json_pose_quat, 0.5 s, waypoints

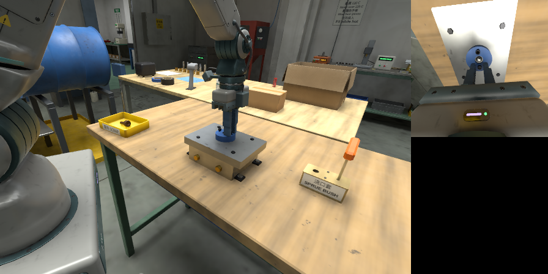R 529 66 103, 3 -7 -100, 93 37 0, 17. Base. Camera 215 -352 342, 43 78 -46, 88 -47 4
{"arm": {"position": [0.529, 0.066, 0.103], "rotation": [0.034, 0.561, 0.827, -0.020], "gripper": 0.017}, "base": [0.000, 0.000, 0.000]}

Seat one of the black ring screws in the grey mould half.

{"arm": {"gripper": 0.000}}
